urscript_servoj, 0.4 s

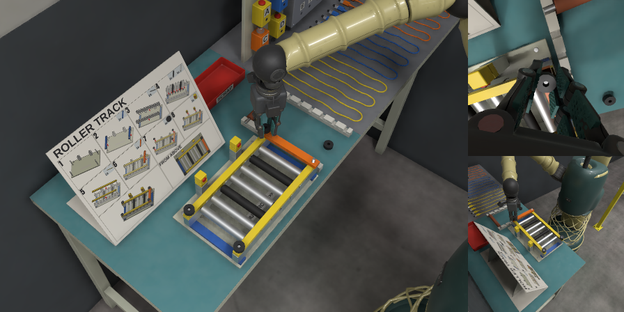R joints 136 31 50 97 -53 -76 95, 745 -134 94, 0 0 -100, -74 -68 0, 22. Torso joints 406. Base. Camera 424 652 1151, 27 -51 -82, -88 -47 0
servoj([2.3703, 0.5384, 0.8769, 1.7008, -0.9185, -1.3271, 1.6644])
rq_move(204)
set_torso([0.406])
set_base([0.000, 0.000, 0.0000])

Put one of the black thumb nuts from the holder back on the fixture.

servoj([2.4745, 0.4479, 0.7057, 1.7026, -0.7772, -1.2217, 2.4672])
rq_move(223)
set_torso([0.405])
set_base([0.000, 0.000, -0.0001])
